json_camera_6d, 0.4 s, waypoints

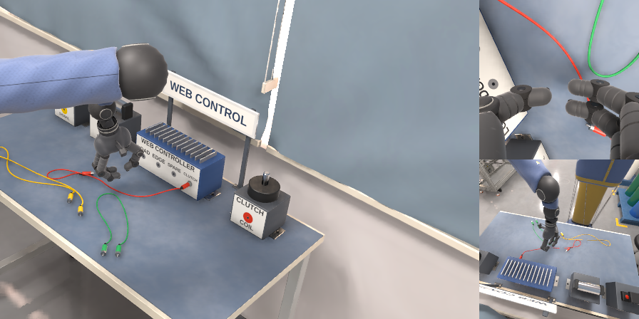R -368 38 1824, 7 71 71, -85 41 -32, 19, tips 0 -21 159, 15 20 160, -15 20 160. Camera 1925, 13 -84 -52
{"arm": {"position": [-0.368, 0.038, 1.824], "rotation": [0.516, 0.581, -0.630, -0.854, 0.407, -0.324], "gripper": 0.019, "thumb": [0.000, -0.021, 0.159], "index": [0.015, 0.020, 0.160], "middle": [-0.015, 0.020, 0.160]}}

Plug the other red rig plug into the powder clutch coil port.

{"arm": {"position": [-0.431, 0.033, 1.844], "rotation": [0.825, 0.384, -0.415, -0.552, 0.391, -0.736], "gripper": 0.019, "thumb": [0.000, -0.021, 0.159], "index": [0.015, 0.021, 0.160], "middle": [-0.015, 0.020, 0.160]}}
